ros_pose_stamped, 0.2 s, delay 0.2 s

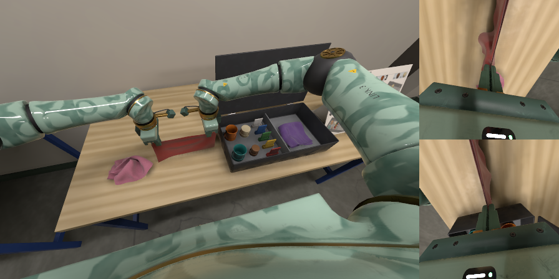R 480 -100 124, 4 0 -100, 100 -2 4, 2. L 485 112 125, 4 0 -100, -100 3 -4, 2. Base. Head -14 55. Camera 122 -17 605, 56 -14 -82, -24 -97 0
right_pose: {position: {x: 0.4802, y: -0.1003, z: 0.1243}, orientation: {x: 0.714, y: 0.700, z: 0.013, w: 0.015}}
right_gripper: {position: 0.0024}
left_pose: {position: {x: 0.4854, y: 0.1117, z: 0.1246}, orientation: {x: -0.695, y: 0.719, z: -0.014, w: 0.014}}
left_gripper: {position: 0.0020}
base: {forward: 0.0000, left: 0.0000, turn_left: 0.000}
head: {pan: -0.242, tilt: 0.961}

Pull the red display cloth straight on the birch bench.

right_pose: {position: {x: 0.4482, y: -0.1002, z: 0.1160}, orientation: {x: 0.713, y: 0.700, z: 0.024, w: 0.031}}
right_gripper: {position: 0.0000}
left_pose: {position: {x: 0.4530, y: 0.1134, z: 0.1155}, orientation: {x: -0.694, y: 0.718, z: -0.030, w: 0.031}}
left_gripper: {position: 0.0000}
base: {forward: 0.0002, left: -0.0001, turn_left: 0.000}
